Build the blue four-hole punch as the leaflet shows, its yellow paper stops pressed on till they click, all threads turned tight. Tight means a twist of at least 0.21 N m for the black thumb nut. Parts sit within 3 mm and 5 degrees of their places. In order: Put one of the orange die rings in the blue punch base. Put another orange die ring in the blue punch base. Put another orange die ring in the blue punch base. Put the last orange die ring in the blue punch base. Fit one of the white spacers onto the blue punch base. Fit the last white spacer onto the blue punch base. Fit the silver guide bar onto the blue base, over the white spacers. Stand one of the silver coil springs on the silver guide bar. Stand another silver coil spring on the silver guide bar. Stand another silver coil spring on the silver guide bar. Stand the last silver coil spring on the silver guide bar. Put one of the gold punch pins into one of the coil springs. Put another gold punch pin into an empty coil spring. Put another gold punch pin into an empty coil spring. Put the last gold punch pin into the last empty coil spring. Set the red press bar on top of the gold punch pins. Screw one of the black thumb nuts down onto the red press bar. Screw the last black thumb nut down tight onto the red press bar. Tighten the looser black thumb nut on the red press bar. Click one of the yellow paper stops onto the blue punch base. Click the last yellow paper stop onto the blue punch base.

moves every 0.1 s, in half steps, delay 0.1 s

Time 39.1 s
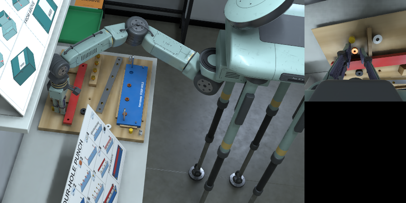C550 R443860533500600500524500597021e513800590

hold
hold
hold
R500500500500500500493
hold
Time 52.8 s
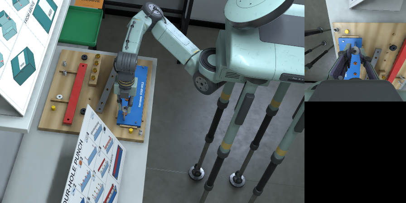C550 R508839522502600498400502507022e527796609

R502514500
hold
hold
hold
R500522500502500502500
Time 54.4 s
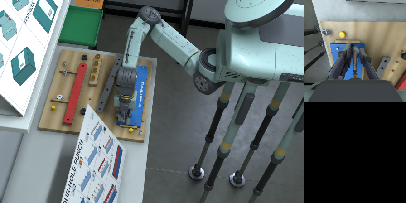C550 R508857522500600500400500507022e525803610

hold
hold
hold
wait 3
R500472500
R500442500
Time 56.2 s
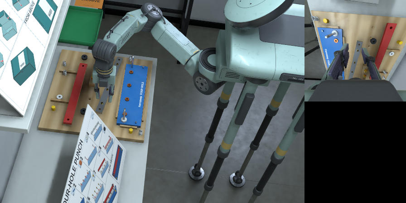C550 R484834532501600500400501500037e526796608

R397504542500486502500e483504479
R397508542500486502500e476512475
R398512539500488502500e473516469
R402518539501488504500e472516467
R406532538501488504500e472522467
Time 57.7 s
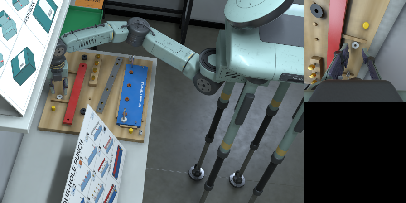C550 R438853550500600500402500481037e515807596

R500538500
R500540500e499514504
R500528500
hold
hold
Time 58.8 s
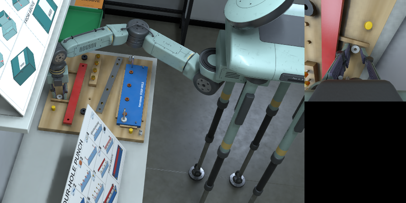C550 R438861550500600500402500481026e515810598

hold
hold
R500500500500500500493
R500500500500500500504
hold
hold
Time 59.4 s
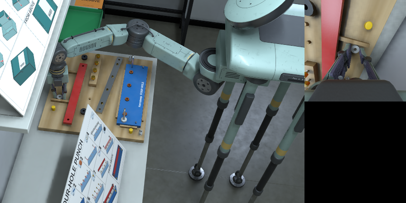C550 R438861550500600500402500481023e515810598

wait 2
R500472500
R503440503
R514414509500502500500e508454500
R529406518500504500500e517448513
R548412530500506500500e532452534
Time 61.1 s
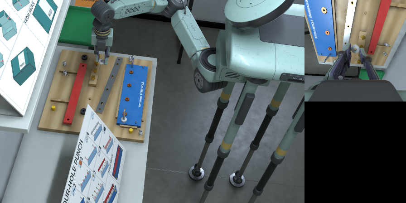C550 R483830579499600500400499499023e552792628

R594504561500510498500e598516541
R594504561500508498500e601518537
R591508559500506498500e610502524
R579514552500504498500e607490513
R565520543e588500509
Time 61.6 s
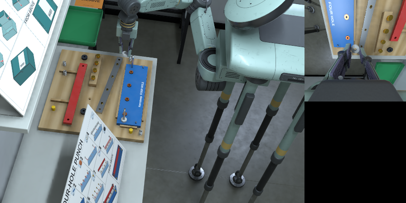C550 R507832595499600500400499506023e580794639

R539524526
R514524509
R500516500
hold
hold
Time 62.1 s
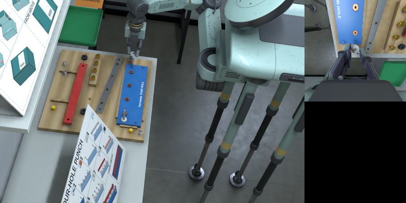C550 R514837599500600500400500507023e592796640

hold
R500502500500500498500
hold
hold
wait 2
R500510500
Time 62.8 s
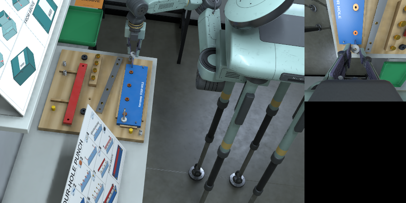C550 R514837599501600500400501507023e591796640

R500520500
R500524500
R500522500
R500514500
hold
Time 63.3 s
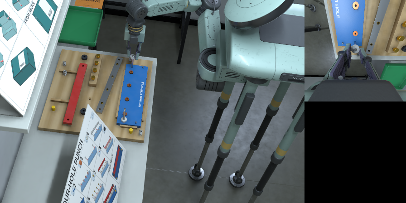C550 R513841599501600500400501507023e591799641

hold
hold
R500522500e504504501
R500546500e507516505
R500560500500500502500e506528507
R500560500e506530507
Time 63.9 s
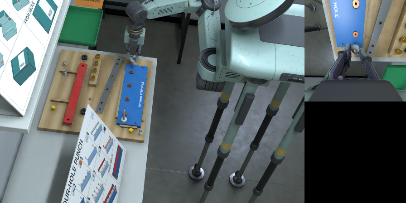C550 R514846599501600500400501507023e592800641

R500546500
R500530500
R500514500
hold
hold
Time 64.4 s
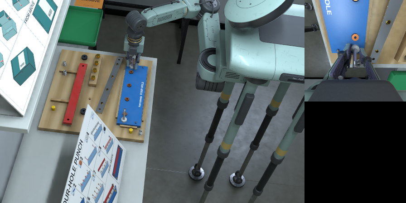C550 R514857599500600500400500507023e592806643

hold
R500500500500500500510
R500500500500500500509
hold
hold
hold
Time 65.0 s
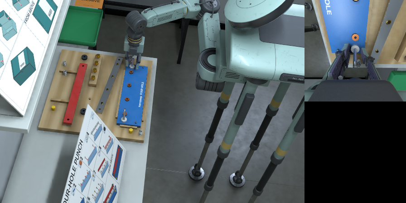C550 R514857599500600500400500507032e592806643

hold
R500468500
R500434500e498464492
R500408500e495452489
R497404497500500500509e489452486
R476428475500502500500e464456486
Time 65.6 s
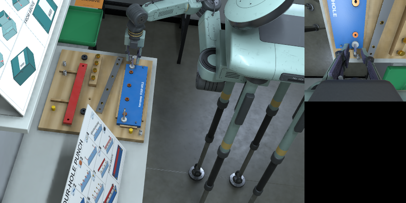C550 R514845599500600500400500507032e592800641

R454458449500504498500e432460482
R434482427500508498500e409462478
R426498416500512500500e401466471
R425518414500514502500e400478467
R430540419500514502500e407492468
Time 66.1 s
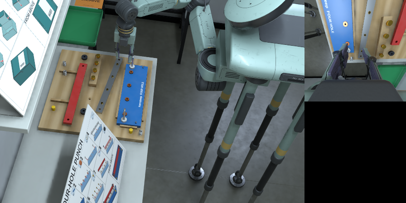C550 R503834588501600500401501511041e575789636

R450568444498512500500e434512482
R471582470498508502500
R487572487498506502500
R497544497
R502522500
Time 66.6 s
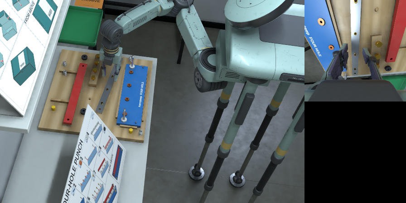C550 R490850573500600500402500521041e558792632

hold
hold
R500500500
R500504500
R500522500
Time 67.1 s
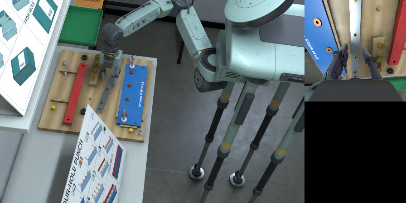C550 R490853573500600500402500522041e559794632

R500538500e497512503
R500540500e496510501
R500528500
R500514500
R500504500
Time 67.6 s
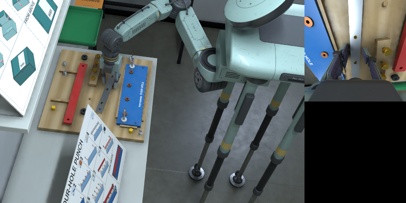C550 R490861573500600500402500522041e558796633

hold
R500500500500498500475
R500502500
hold
R500502500
hold
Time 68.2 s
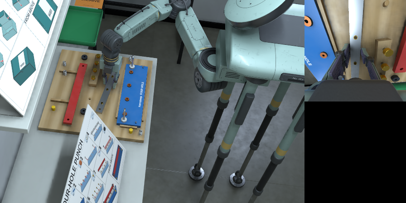C550 R490861573500600500402500521028e558797633

hold
hold
hold
R500482500
R500460500
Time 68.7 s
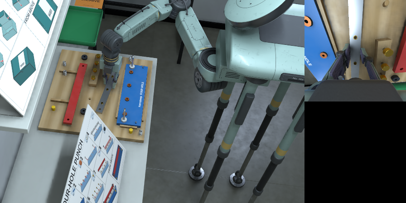C550 R490861573500600500402500521028e558797633

R502426500500498500500e508466492
R507400496500496500500e511454487
R518386490500492500500e513450485
R531394481500490500500e515456486
R554424465502488500500e517470492
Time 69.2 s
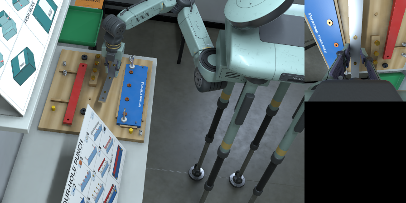C550 R493838571500600500401500517028e560789631

R575458452502490498500e507504505
R579492449500492498500e505520513
R566516458e507516511
R541528474500498498500e504510507
R516528488e501508506
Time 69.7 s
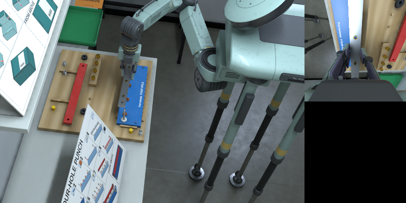C550 R510833560500600500401500510028e563787631

R502518498
hold
hold
hold
R498502500500496500500
R498504500500494500500
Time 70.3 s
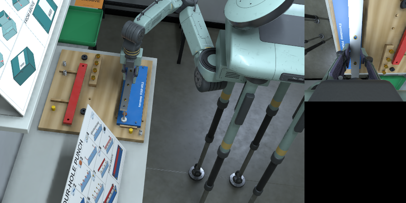C550 R511836560500600500400500510028e563788632

R500512500
R502516500
R500510500
R500502500
hold
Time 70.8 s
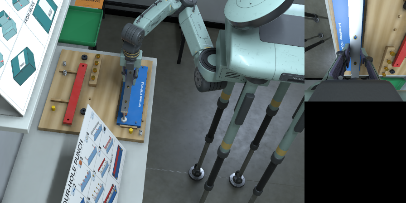C550 R511839560500600500400500507028e563790633

hold
hold
R500502500
R500508500
R500512500
R500514500
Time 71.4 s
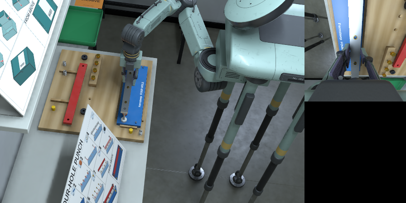C550 R511840560500600500400500507028e562791633

R500510500
hold
hold
hold
R500518500
R500538500e502514508
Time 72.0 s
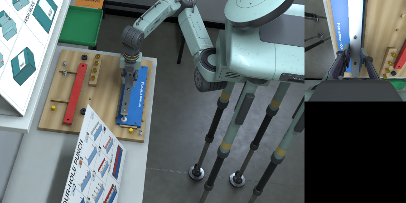C550 R511842560500600500400500507028e562792633

R500550500e499516506
R500548500e499516506
R500538500
R500526500
R500512500
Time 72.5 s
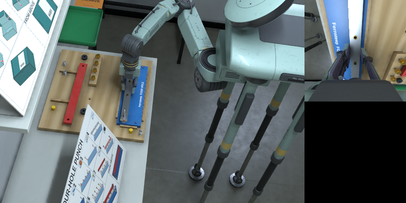C550 R511853560500600500400500507028e561796634

hold
hold
R500500500500500500510
hold
hold
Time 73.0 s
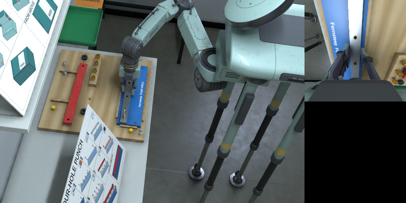C550 R511855560500600500400500507029e561797634

hold
hold
hold
R497474503
R487450507500500500490
R456446522e497482495
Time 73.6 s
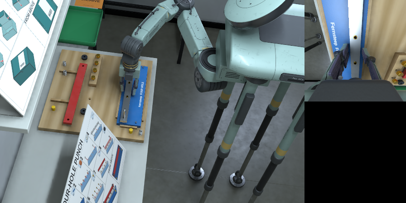C550 R511855560500600500400500507038e561797634

R422460538e484490491
R404476548500500500500e471502488
R397486552e464504486
R397492552e459506483
R393496555e454510480
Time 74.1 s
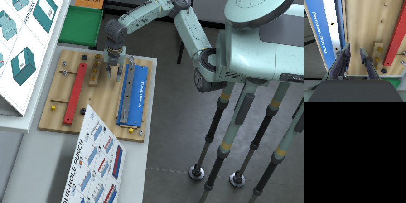C550 R494844568501600500400501507028e556795632

R395500552e452510476
R395502552e451508472
R393502553e447506467
R395504552e442510462
R393504555e436512455
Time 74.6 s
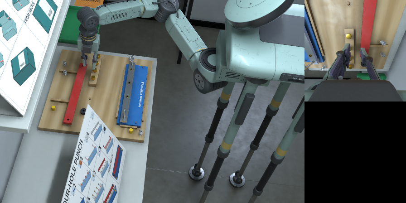C550 R464843583501600499400501507028e543797625

R395506552e435514447
R404512548e438514444
R421520538e447516448
R452526523
R479528509
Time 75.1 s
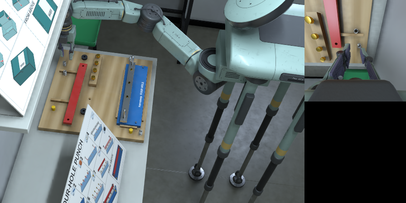C550 R439845596501600499400501507028e526801611

R497518503
hold
hold
hold
R502524500
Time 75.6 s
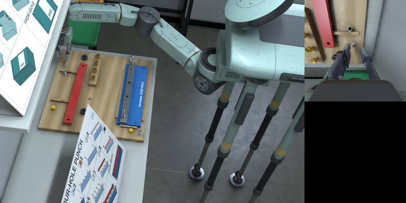C550 R437849597500600500400500507028e525803610

R504546499
R502550500
R500532500
R500516500
hold
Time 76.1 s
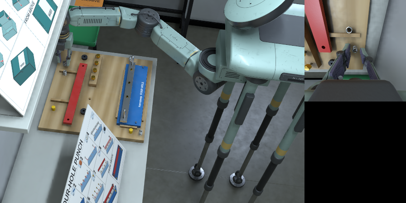C550 R437857597500600500400500507028e526807612

hold
R500500500500500500481
hold
R500502500
hold
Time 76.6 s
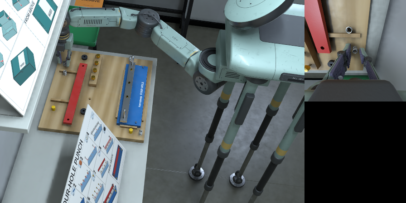C550 R437858597500600500400500507021e526808612

hold
hold
R500500500500500500496
R500500500500500500504
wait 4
R503474497e499480496
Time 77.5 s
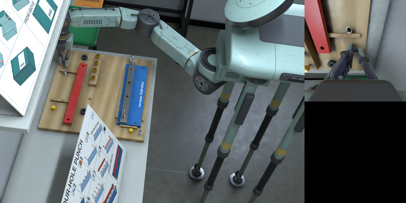C550 R437858597500600500400500507013e526808612

R510448491e505466497
R530436471
R554444449
R569456435
R578470429e537476528
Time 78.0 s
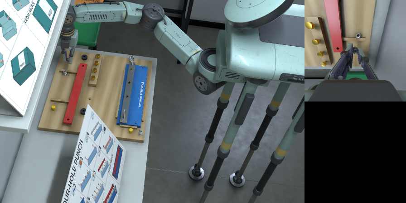C550 R445846590499600501400499507013e530801614

R580484427e534478525
R581490424e529482520
R579494425e526486517
R581496424e519492512
R579498425e516490509
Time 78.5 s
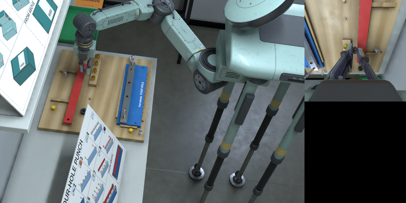C550 R466842570499600501400499507013e539796621

R579500425e511488504
R581500422e508486500
R579500425e503486495
R581502422e498486492
R579502425e493484487
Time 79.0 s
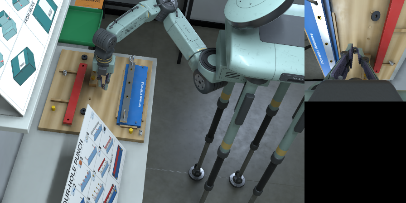C550 R484842553499600501400499507013e542792622

R577504425e490482484
R577506425e475502481
R571514433e465522481
R556520446e467522483
R532524470e481514490
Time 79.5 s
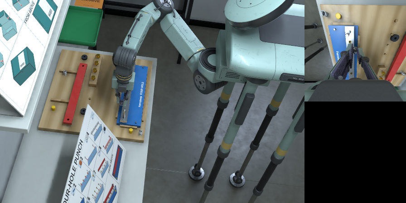C550 R506844533499600501400499507013e537791617

R513522487e491510498
R502514498e498508502
R498506500
hold
hold
R500506500
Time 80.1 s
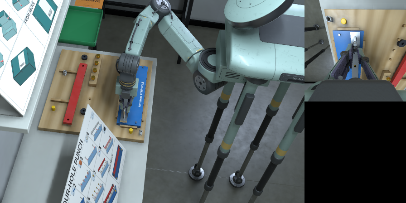C550 R508848530500600500400500507013e535793616

R500512500
R500510500
hold
hold
R500500500500500500510
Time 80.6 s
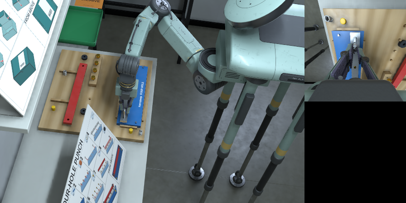C550 R508850530500600500400500507013e535794616

hold
hold
hold
hold
hold
R500472500
